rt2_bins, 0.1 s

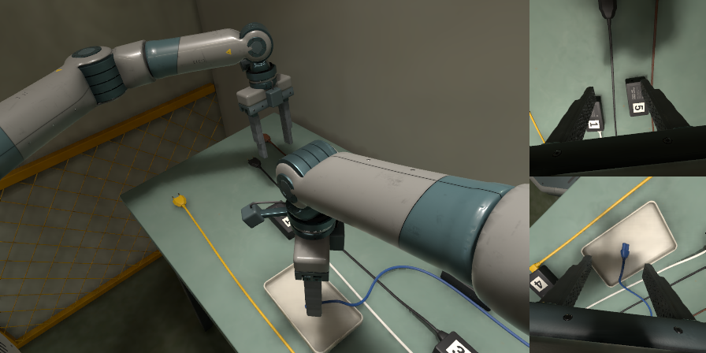R 530 -64 111, 1 1 -100, 73 68 1, 80. L 734 275 132, -1 -12 -99, 100 -4 0, 71. Camera 297 -308 663, 42 63 -65, 77 -63 -11

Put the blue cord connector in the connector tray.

0 128 127 130 128 128 128 95 128 128 128 128 128 128 113
